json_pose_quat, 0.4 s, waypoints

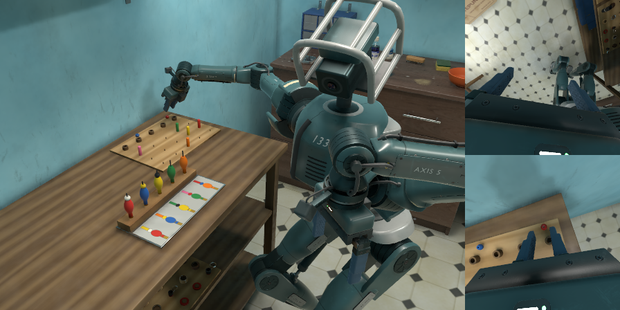R 351 -771 70, 28 -42 -86, -83 -56 0, 30. L 270 379 281, 0 0 -100, 0 -100 0, 110. Base. Camera 611 828 822, -27 -80 -53, -94 33 -2
{"right": {"position": [0.351, -0.771, 0.070], "rotation": [0.123, 0.852, -0.454, 0.231], "gripper": 0.030}, "left": {"position": [0.270, 0.379, 0.281], "rotation": [0.000, 1.000, 0.001, 0.001], "gripper": 0.110}, "base": [0.000, 0.000, 0.000]}

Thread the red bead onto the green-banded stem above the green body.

{"right": {"position": [0.363, -0.792, 0.024]}}
